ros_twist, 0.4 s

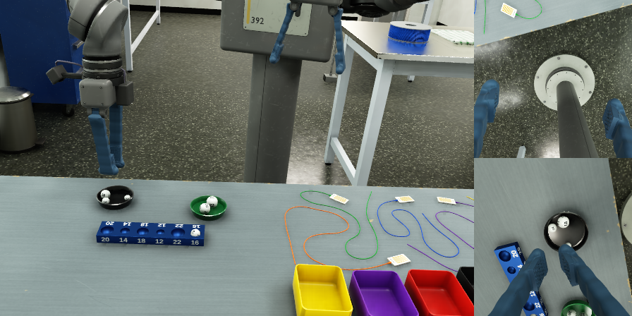R 680 -188 91, 8 5 -100, -99 -14 -9, 15. L 399 117 245, 0 0 -100, -13 -99 0, 124. Camera 1300 179 480, -86 -19 -47, -24 97 6

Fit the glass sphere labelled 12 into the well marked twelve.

right_twist: {linear: {x: -0.006, y: 0.041, z: -0.086}, angular: {x: 0.00, y: 0.00, z: 0.00}}
right_gripper: {position: 0.015}
left_twist: {linear: {x: 0.000, y: 0.000, z: 0.000}, angular: {x: 0.00, y: 0.00, z: 0.00}}
left_gripper: {position: 0.124}
